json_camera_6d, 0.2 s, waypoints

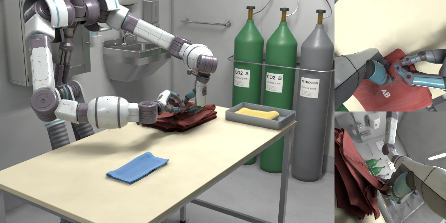R 58 -21 2266, 72 31 62, -2 -88 48, 0, tips 22 47 154, 31 64 155, 6 63 155. L 82 -20 2324, -65 42 63, -47 -88 10, 0, tips 21 -48 154, 31 -67 156, 6 -65 155. Base. Camera 764, 0 -96 -29
{"right": {"position": [0.058, -0.021, 2.266], "rotation": [-0.691, 0.359, 0.627, -0.024, -0.879, 0.477], "gripper": 0.000, "thumb": [0.022, 0.047, 0.154], "index": [0.031, 0.064, 0.155], "middle": [0.006, 0.063, 0.155]}, "left": {"position": [0.082, -0.020, 2.324], "rotation": [-0.596, 0.236, -0.767, -0.473, -0.876, 0.098], "gripper": 0.000, "thumb": [0.021, -0.048, 0.154], "index": [0.031, -0.067, 0.156], "middle": [0.006, -0.065, 0.155]}, "base": [0.000, 0.000, 0.000]}

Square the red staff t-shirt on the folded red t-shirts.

{"right": {"position": [0.058, -0.021, 2.266], "rotation": [-0.691, 0.360, 0.628, -0.023, -0.878, 0.478], "gripper": 0.000, "thumb": [0.022, 0.056, 0.150], "index": [0.030, 0.063, 0.154], "middle": [0.006, 0.067, 0.153]}, "left": {"position": [0.082, -0.021, 2.324], "rotation": [-0.597, 0.236, -0.767, -0.473, -0.876, 0.098], "gripper": 0.000, "thumb": [0.023, -0.070, 0.147], "index": [0.029, -0.051, 0.150], "middle": [0.007, -0.059, 0.152]}, "base": [0.000, 0.000, 0.000]}
